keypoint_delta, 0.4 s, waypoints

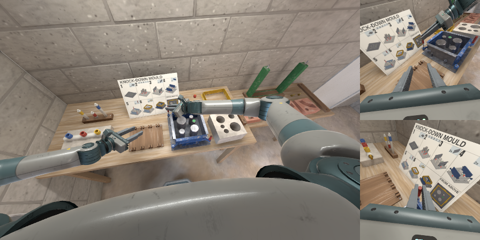R -83 667 530, -68 57 45, 55 0 83, 13. L -253 630 327, 43 58 70, 85 0 -52, 50. Base. Head -9 57. Camera 1617, 0 84 54, 100 0 0

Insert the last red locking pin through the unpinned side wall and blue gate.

R500509500507501510493501489 L500500500500500500500500500 B500500500 E501500
